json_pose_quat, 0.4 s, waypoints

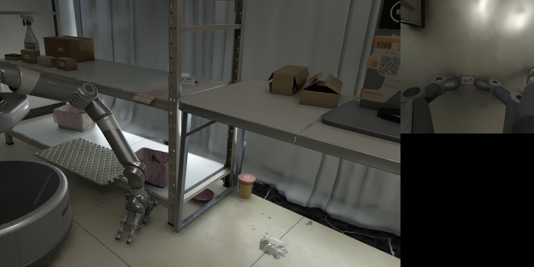R 587 61 7, 6 -3 -100, -60 -80 -2, 28, tips 0 -27 157, 30 122 159, 0 24 160, -30 121 160. Camera 614 -1237 957, 17 92 -36, 99 -16 3
{"arm": {"position": [0.587, 0.061, 0.007], "rotation": [0.003, 0.948, -0.317, 0.034], "gripper": 0.028, "thumb": [0.000, -0.027, 0.157], "index": [0.030, 0.122, 0.159], "middle": [0.000, 0.024, 0.160], "ring": [-0.030, 0.121, 0.160]}}

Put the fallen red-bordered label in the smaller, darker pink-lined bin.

{"arm": {"position": [0.589, 0.061, 0.006], "rotation": [0.001, 0.947, -0.318, 0.041], "gripper": 0.031, "thumb": [0.000, -0.028, 0.157], "index": [0.030, 0.125, 0.157], "middle": [0.000, 0.025, 0.160], "ring": [-0.030, 0.127, 0.154]}}
